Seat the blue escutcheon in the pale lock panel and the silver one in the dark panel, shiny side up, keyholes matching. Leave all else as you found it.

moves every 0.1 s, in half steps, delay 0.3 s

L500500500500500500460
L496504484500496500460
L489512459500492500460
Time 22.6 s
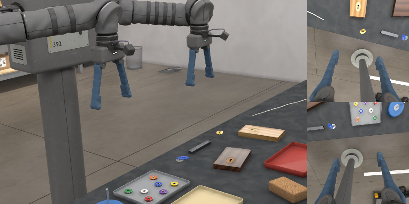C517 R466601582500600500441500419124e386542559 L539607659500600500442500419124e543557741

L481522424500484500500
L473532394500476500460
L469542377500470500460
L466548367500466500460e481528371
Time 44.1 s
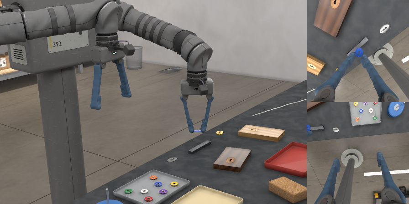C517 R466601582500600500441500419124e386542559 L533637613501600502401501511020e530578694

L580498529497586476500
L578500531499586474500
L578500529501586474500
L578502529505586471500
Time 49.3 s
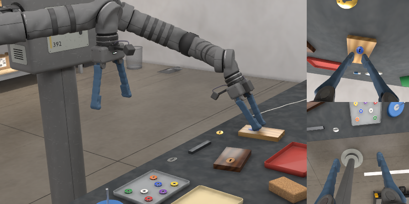C517 R466601582500600500441500419124e386542559 L587644633542586472555500584025e536586731

hold
L498502498
L496500496
hold
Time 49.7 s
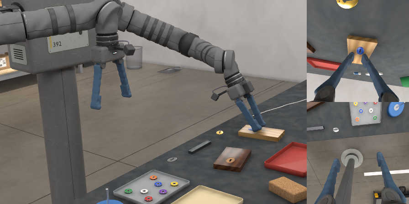C517 R466601582500600500441500419124e386542559 L587645633543586472555500584025e536586731

L496500496
hold
L498500498
hold
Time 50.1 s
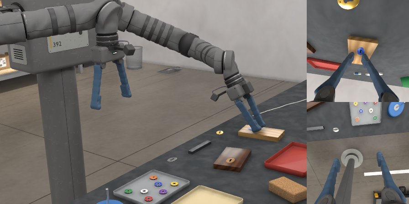C517 R466601582500600500441500419124e386542559 L587645632543586472555500584025e535586731

L498496500
L500494500
L500494500
hold
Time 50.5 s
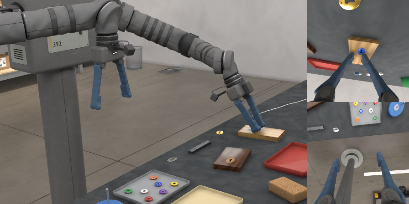C517 R466601582500600500441500419124e386542559 L587645632543586472555500584025e535586731

hold
hold
L500498500
L500496502500500500483
L497496506
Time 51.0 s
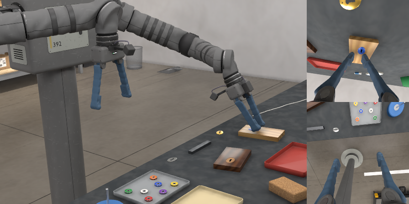C517 R466601582500600500441500419124e386542559 L586644632543586472555500584025e536586731

L495498511
L494504515
L494506517
L495506513
L497506508
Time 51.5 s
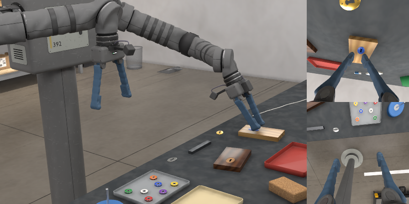C517 R466601582500600500441500419124e386542559 L586643633543586472555500584025e536586732

hold
L498506500
L500506500
L500506500
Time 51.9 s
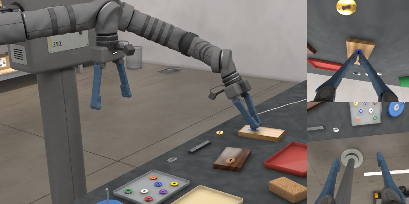C517 R466601582500600500441500419124e386542559 L585644635543586472555500584006e536586734

hold
hold
hold
hold
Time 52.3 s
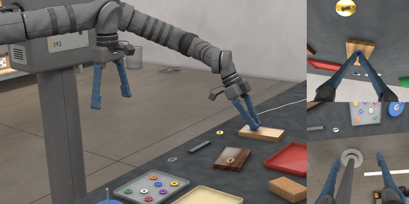C517 R466601582500600500441500419124e386542559 L585645635543586472555500584006e535586734

L500496500
L498488498
L492472483502504502500
L481456460502508502494
L465452422507516505500
L451458391509522507500
L440472370509526509500
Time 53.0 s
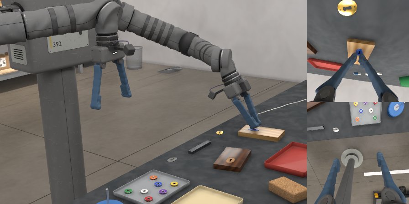C517 R466601582500600500441500419124e386542559 L584643634542586472555500583006e536586734

L435482361509528509500
L433492359509530507500
L433500357507530507500
L436510369507528507500
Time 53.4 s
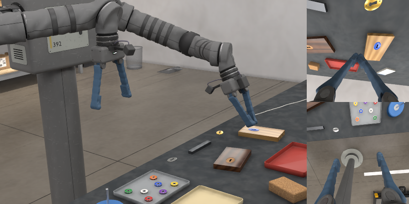C517 R466601582500600500441500419124e386542559 L577637617535589471565499576000e536583720

L444516382505524505500
L455520407502518504500
L466524430502514504500
L478522454500508502500
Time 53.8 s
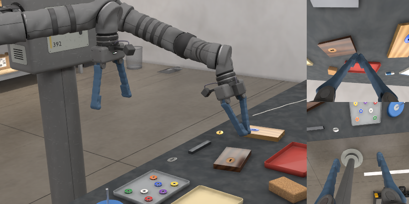C517 R466601582500600500441500419124e386542559 L567637595526592471576499565000e530581698

L489520473
L495514489
hold
hold
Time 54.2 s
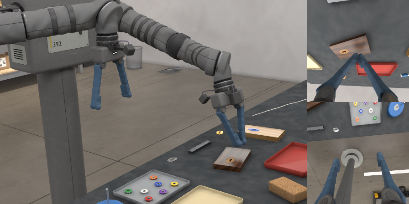C517 R466601582500600500441500419124e386542559 L561641584522593470581500559000e523579683

hold
hold
L500510498
L500518498
L498524498
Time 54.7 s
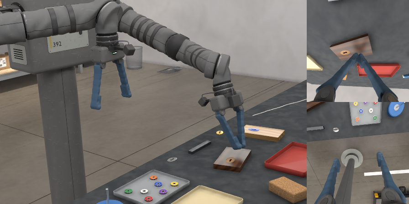C517 R466601582500600500441500419124e386542559 L561642583522593470581500558000e521580682

L500522500
L500518500
L500512500
L496508504500498500500
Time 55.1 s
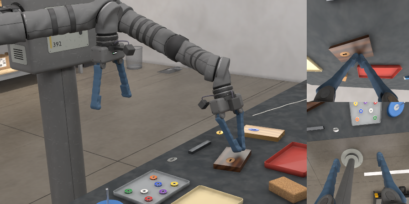C517 R466601582500600500441500419124e386542559 L561645583522593470581500558000e521580682

L493506509500494500500
L486506516500490500500
L480506520500486500500
L475506525500484500500
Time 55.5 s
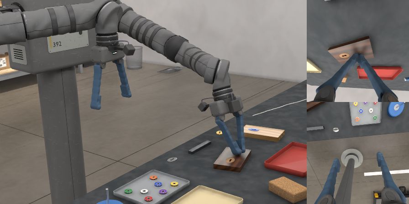C517 R466601582500600500441500419124e386542559 L560646583522593470581500559000e520581682

L475506527502482500500
L477506527502484500500
L479506523502486502500
L482506520502488502500
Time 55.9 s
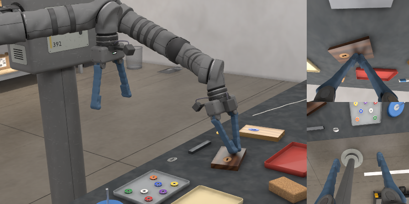C517 R466601582500600500441500419124e386542559 L557646586525592471576500565000e522583685

L488504514
L491500509500494500500
L495496505
L498486502
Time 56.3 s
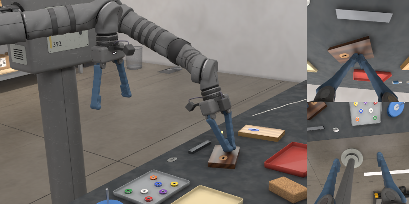C517 R466601582500600500441500419124e386542559 L554646589527593473571500570000e523585689

L500478500
L502480500
L500488500
hold
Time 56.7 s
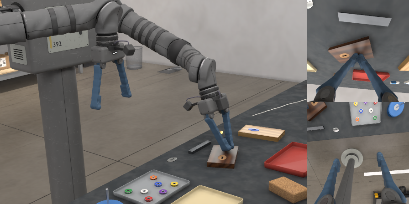C517 R466601582500600500441500419124e386542559 L553645590527593474570500572000e523586690

hold
hold
L488484499501490506500
L474472499499476512517
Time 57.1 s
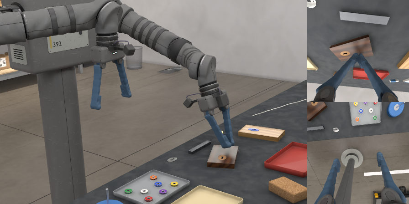C517 R466601582500600500441500419124e386542559 L554643590527593474570500572000e524585690

L453464495496454521500
L437470497495436527500
L425478495496422531500
L421484495498416532500
L417490496500412532500
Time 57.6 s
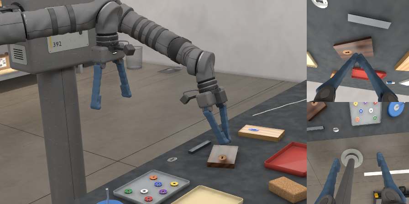C517 R466601582500600500441500419124e386542559 L550640590525594476561504579000e524584688

L417494496502412530500
L415498496503410528500
L415502496505410526500
L415506496507410523500
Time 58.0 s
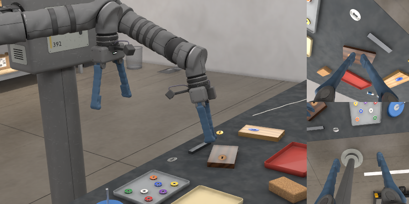C517 R466601582500600500441500419124e386542559 L538637589518597483520513597017e520583683

L415512494507412521500
L423516495508416519500
L431522496510426517500
L443526499508442513500
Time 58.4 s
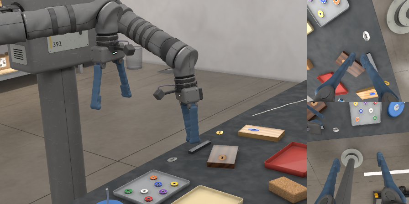C517 R466601582500600500441500419124e386542559 L524637588509599491469511594017e516582677

L458528499507458509500
L472526499
L484522498
L492514499500496500500
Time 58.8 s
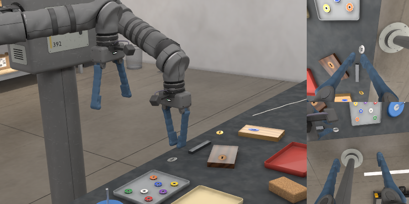C517 R466601582500600500441500419124e386542559 L513640588502600498432503573017e511582672

hold
hold
hold
L500516500
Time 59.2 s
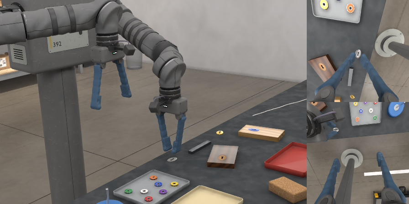C517 R466601582500600500441500419124e386542559 L509644587500600500425500566017e509584671

L500530500
L498538500
L498534498
L500526500
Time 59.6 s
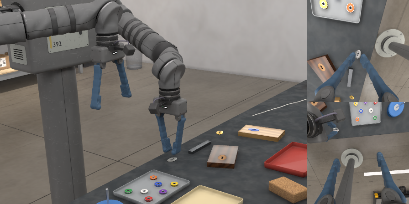C517 R466601582500600500441500419124e386542559 L509645587500600500425500566017e509584671

L500518500
L500512502500492500500
L500506502500482500500
L500506504500466500500
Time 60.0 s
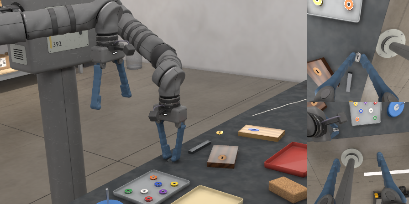C517 R466601582500600500441500419124e386542559 L509650587500600500425500566017e507586671

L503504508500452500500
L503506510500442500500
L503506512500438500500
L501506512500438502500
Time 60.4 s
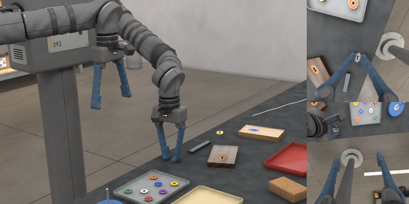C517 R466601582500600500441500419124e386542559 L509651587500600500418500557017e507587671

L501506512502438502500e511498509
L501506512502438502500
L501506510502436500500
L501506512500436500500
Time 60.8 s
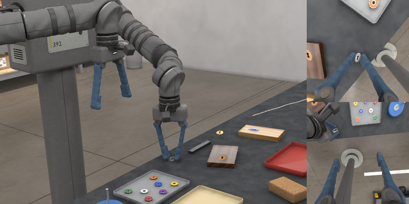C517 R466601582500600500441500419124e386542559 L509651589500600499404501527017e508588672

L501506512500436500500
L501504512500438502500
L501504512500438502500
L501506512500436502500
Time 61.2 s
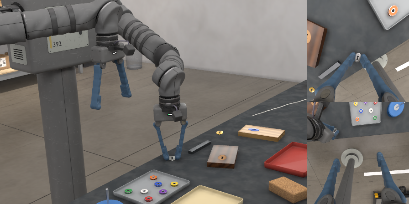C517 R466601582500600500441500419124e386542559 L509651590501600500400501493017e510587673

L501506512500436502500
L501506512500436502500
L499506512500438502500
L499506512502438500500
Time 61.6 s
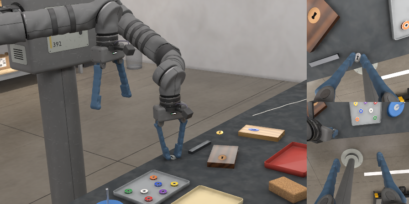C517 R466601582500600500441500419124e386542559 L510650592501600500409500460017e511587675

L499506510502438500500
L501506510500446500500
L501504508500458502504
L499502506500474502500
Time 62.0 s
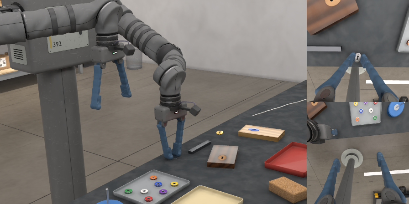C517 R466601582500600500441500419124e386542559 L510651593500600500428500431017e512587677

L498498504
L498494502500508500500
L500494502500524500493
L500492500500524500500
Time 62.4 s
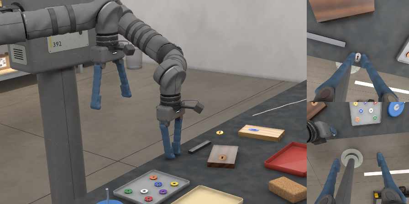C517 R466601582500600500441500419124e386542559 L510650594500600500444500417019e513587677

hold
hold
hold
hold
